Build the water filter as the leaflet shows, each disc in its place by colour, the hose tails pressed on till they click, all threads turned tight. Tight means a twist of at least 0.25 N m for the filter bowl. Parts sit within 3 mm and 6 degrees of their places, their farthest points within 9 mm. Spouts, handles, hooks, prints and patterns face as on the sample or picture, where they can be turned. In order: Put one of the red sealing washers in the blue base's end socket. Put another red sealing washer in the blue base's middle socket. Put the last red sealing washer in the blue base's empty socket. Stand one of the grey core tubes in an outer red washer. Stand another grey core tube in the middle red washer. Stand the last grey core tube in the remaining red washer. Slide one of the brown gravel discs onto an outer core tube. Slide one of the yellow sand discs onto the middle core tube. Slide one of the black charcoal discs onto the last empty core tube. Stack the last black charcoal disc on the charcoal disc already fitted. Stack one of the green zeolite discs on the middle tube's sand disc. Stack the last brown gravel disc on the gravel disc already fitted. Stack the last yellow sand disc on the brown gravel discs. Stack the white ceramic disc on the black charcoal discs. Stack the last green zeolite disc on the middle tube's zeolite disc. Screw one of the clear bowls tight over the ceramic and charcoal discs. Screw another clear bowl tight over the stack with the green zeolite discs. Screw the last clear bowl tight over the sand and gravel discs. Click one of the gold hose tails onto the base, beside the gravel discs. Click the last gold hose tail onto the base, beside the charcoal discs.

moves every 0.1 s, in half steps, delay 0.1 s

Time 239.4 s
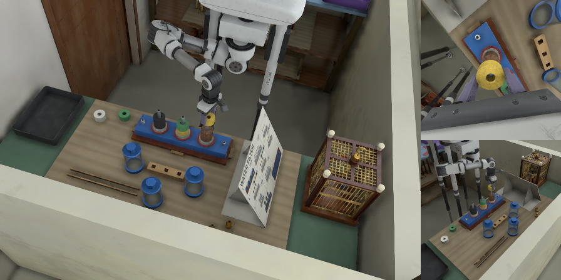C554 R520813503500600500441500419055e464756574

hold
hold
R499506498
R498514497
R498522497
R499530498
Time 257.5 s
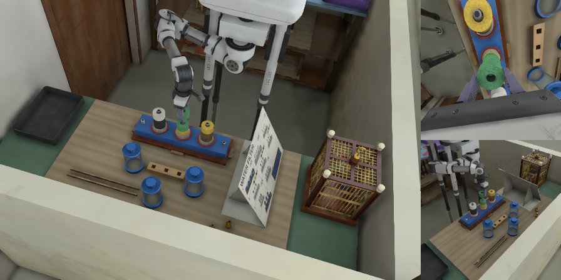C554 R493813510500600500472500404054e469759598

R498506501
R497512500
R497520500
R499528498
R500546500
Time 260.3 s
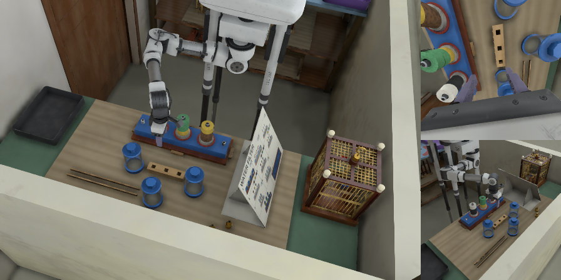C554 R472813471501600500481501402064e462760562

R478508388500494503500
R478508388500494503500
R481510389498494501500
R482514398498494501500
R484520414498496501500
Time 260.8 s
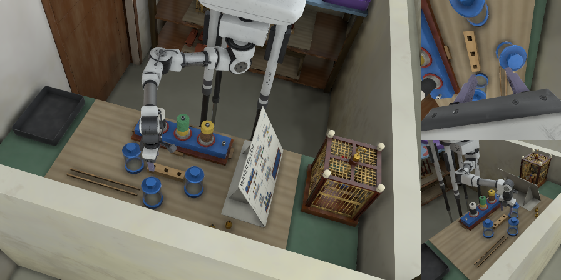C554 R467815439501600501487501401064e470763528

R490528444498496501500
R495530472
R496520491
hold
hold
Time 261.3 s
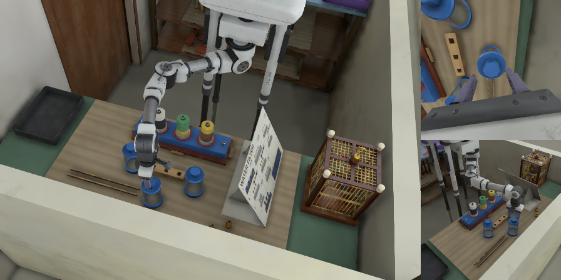C554 R465821429500600500489500401064e473766520

hold
R502510499
R502520499
R502532499
R500536500
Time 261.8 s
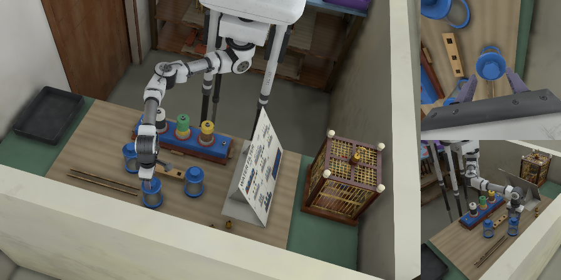C554 R465824429500600500489500401064e473768520

R500532500
R500522500
R500512500
hold
hold
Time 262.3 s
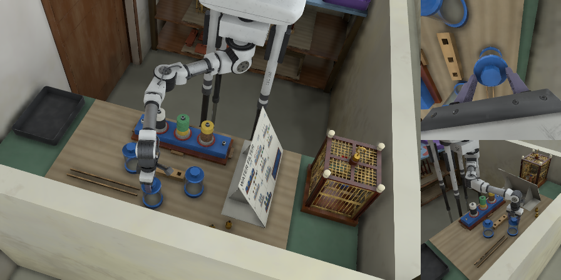C554 R465829429500600500489500401064e473770520

R500500500500500500472
hold
hold
hold
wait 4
R501480504500496500500
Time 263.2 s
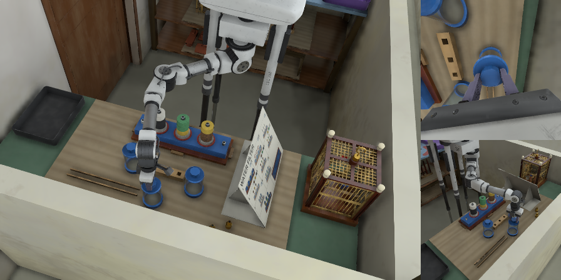C554 R465829429500600500489500401041e473770520

R502458513500492500500
R507440541498482501500
R513436571500472500500
R515436592500466500500
R516438596500464500500
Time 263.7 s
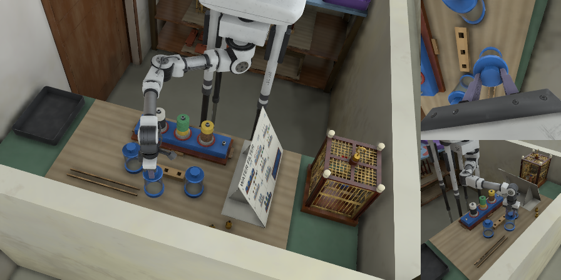C554 R467818439500600500504500400041e469765528

R517442598500464500500
R516442601502464499500
R516442601502464499500
R515440599502462499500
R514442600503462500500
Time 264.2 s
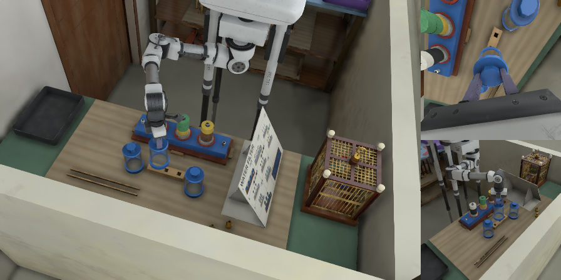C554 R471802464500600499536499407041e464757553

R511442600501462502500
R505440599500462500500e511474592
R501440599502462499500e520462596
R496442600502462499500e522472592
R489442600500462500500e523488589
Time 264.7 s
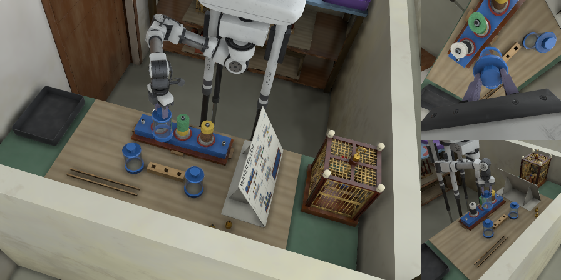C554 R472786493500600500568500426041e467749581

R480444597500462500500e533476589
R473450594502464499500e535478583
R473474584502466499500e525504568
R477504565500470500500e513528554
R485524537500478500500e512514538
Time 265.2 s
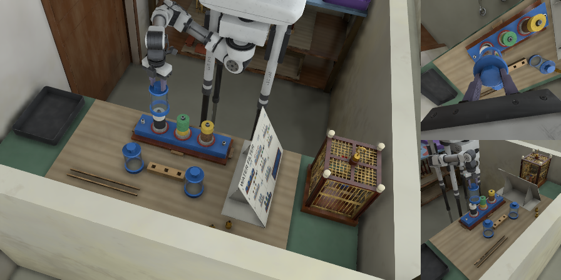C554 R466778515500600500587500451041e473749601

R493528515500488500500e514492524
R500520503e510488510
hold
hold
hold
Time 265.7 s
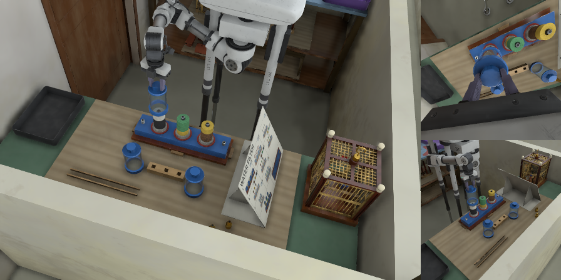C554 R465782517500600500590500456041e475748604

R500506503
R499518506
R501534504
R501548502
R500562500
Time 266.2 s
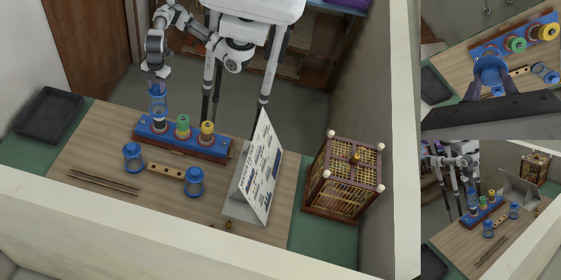C554 R465787517500600500590500456041e475751606

R500572500
R500572500e496532508
R500568500e497526507
R500556500
R500544500
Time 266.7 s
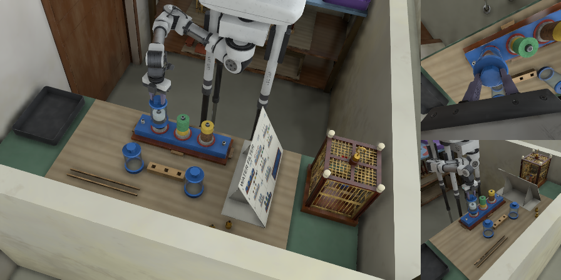C554 R465807517500600500590500456041e473760608

R500528500
R500518500
R500512500
R500508500
hold
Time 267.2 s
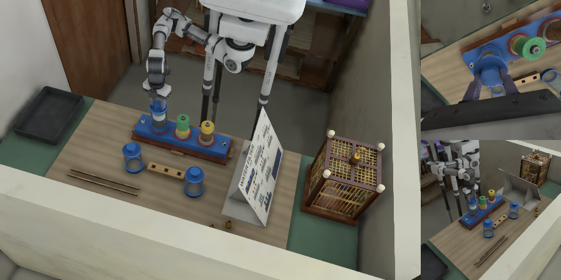C554 R465811517500600500590500456041e473763608

hold
R500504503500544500500
R500504503502588499500
R500504503502608499500
R500504503502608499500
R501504504502610499500
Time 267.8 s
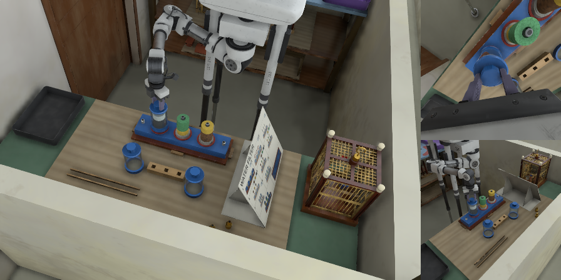C554 R465812517500600500550500414041e474758609

R501504504500610497500
R501504504500610497500
R501504504500610497500
R501504504500612500500
R502502503500612500500e507488503
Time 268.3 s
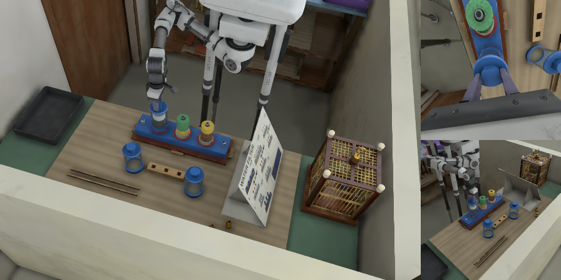C554 R465812518500600500457500410041e477749609

R502502503502610499500
R502502503500610497500e504492502
R502502503500610497500e498508504
R504502502502610499500
R504502502502610499500e496510501
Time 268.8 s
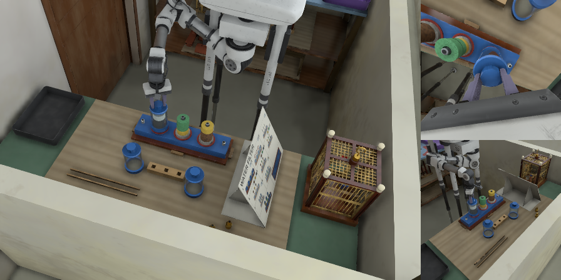C554 R465812518499600500403499477041e477749609

R504502502500610497500
R503502500500610497500e500498500
R503502500500610497500e497506500
R503502500500610497500
R503502500500610497500e500502503
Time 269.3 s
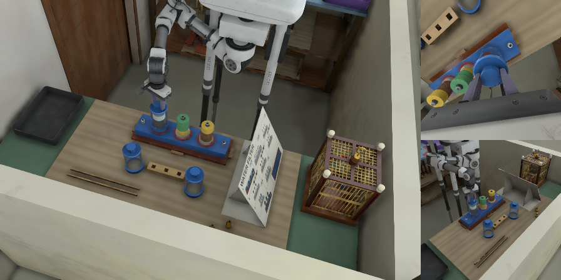C554 R465812518499600500433499574041e477748608

R502500499499610498500e497508500
R502500499499608498500e498506501
R502500499499608498500e496510501
R502500499499610498500
R500500497499610498500e498504501
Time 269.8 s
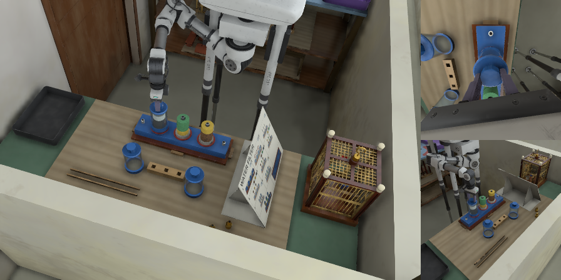C554 R465812517499600501525499597041e477748608

R499500498497608500500e498510501
R499500498497608500500
R499500498497602500500
R499500498497566500500
hold
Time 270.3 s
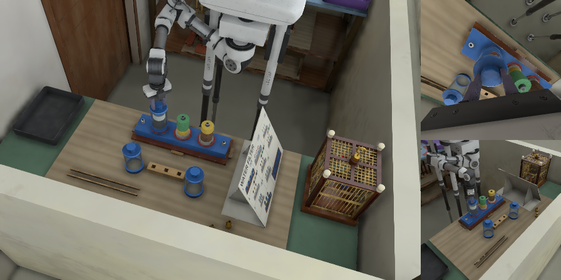C554 R465812517500600501590500544041e478746607

R500498500498504501500
hold
hold
R500500500500500500515
hold
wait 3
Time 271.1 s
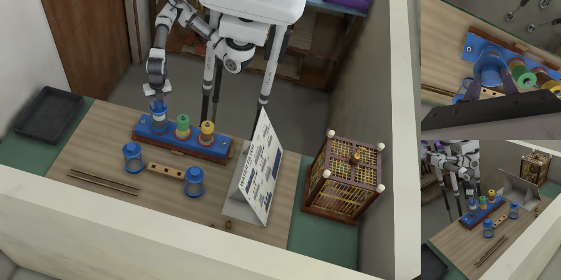C554 R465812517500600500594500533053e478745607

hold
R500500500500492500500
R500500500500456500500
R500500500500414500500
R500500500498392501500e486544505
